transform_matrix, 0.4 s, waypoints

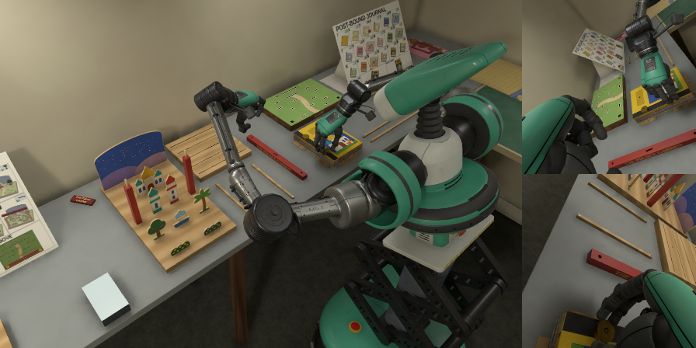R 425 7 49, 0 -1 -100, 29 96 -1, 23, tips 15 27 125, 24 63 126, 6 66 126, -10 40 66, -22 40 60. L 485 285 262, 7 -25 -97, -23 94 -26, 20, tips 17 -22 107, 17 -71 107, 7 -43 75, -9 -40 66, -21 -39 59. Base. Camera -288 914 992, 56 -47 -68, -65 -76 0
right matrix: -0.958 0.287 -0.001 0.425 0.287 0.958 -0.007 0.007 -0.001 -0.007 -1.000 0.049; gripper: 0.023; thumb: 0.015 0.027 0.125; index: 0.024 0.063 0.126; middle: 0.006 0.066 0.126; ring: -0.010 0.040 0.066; little: -0.022 0.040 0.060
left matrix: -0.972 -0.226 0.068 0.485 -0.236 0.939 -0.251 0.285 -0.008 -0.260 -0.966 0.262; gripper: 0.020; thumb: 0.017 -0.022 0.107; index: 0.017 -0.071 0.107; middle: 0.007 -0.043 0.075; ring: -0.009 -0.040 0.066; little: -0.021 -0.039 0.059
base: 0.000 0.000 0.000

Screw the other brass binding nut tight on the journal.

right matrix: -0.950 0.312 -0.001 0.425 0.312 0.950 -0.006 0.006 -0.001 -0.006 -1.000 0.047; gripper: 0.001; thumb: 0.017 0.046 0.119; index: 0.023 0.052 0.123; middle: 0.006 0.055 0.122; ring: -0.010 0.040 0.064; little: -0.021 0.040 0.058
left matrix: -0.972 -0.226 0.068 0.485 -0.236 0.939 -0.251 0.285 -0.007 -0.260 -0.966 0.262; gripper: 0.021; thumb: 0.017 -0.022 0.106
